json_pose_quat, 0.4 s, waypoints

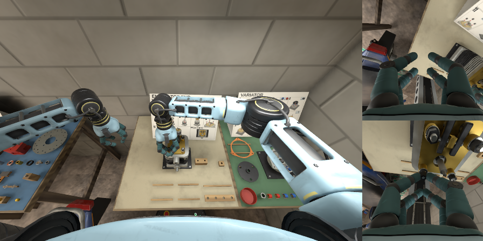R 353 55 1027, -33 -7 -94, 20 -98 0, 7, tips 18 -10 131, 19 13 131, -19 6 129, -19 -5 129. L 398 287 1051, -1 0 -100, 43 -90 0, 19, tips 19 18 131, 19 -17 131, -19 -17 131, -19 17 131. Base. Head 0 52. Camera 130 4 1526, 62 0 -79, 0 -100 0
{"right": {"position": [0.353, 0.055, 1.027], "rotation": [0.017, 0.980, 0.099, -0.169], "gripper": 0.007, "thumb": [0.018, -0.010, 0.131], "index": [0.019, 0.013, 0.131], "middle": [-0.019, 0.006, 0.129], "ring": [-0.019, -0.005, 0.129]}, "left": {"position": [0.398, 0.287, 1.051], "rotation": [0.000, 0.975, 0.220, -0.003], "gripper": 0.019, "thumb": [0.019, 0.018, 0.131], "index": [0.019, -0.017, 0.131], "middle": [-0.019, -0.017, 0.131], "ring": [-0.019, 0.017, 0.131]}, "base": [0.000, 0.000, 0.000], "head": [-0.001, 0.901]}

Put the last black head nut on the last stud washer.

{"right": {"position": [0.359, 0.069, 1.027], "rotation": [-0.072, 0.893, -0.415, -0.157], "gripper": 0.000, "thumb": [0.018, 0.003, 0.125], "index": [0.019, -0.002, 0.124], "middle": [-0.019, -0.007, 0.122], "ring": [-0.019, 0.009, 0.122]}, "left": {"rotation": [0.002, 0.975, 0.220, -0.004], "gripper": 0.020, "thumb": [0.018, 0.019, 0.131], "index": [0.019, -0.018, 0.131], "middle": [-0.019, -0.018, 0.131]}, "head": [0.002, 0.896]}
